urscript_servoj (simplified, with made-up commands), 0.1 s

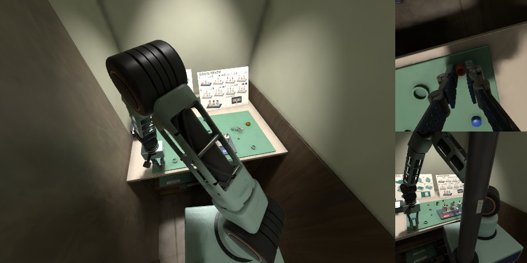R joints -48 40 -5 113 7 28 32, 354 311 34, 0 0 -100, -12 99 0, 15. Torso joints 398. Base. Camera -2 129 712, 66 -5 -75, -8 -100 0
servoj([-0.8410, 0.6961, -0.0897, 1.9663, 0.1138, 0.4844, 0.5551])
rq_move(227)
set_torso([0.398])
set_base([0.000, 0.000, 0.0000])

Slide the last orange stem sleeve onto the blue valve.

rq_move(242)
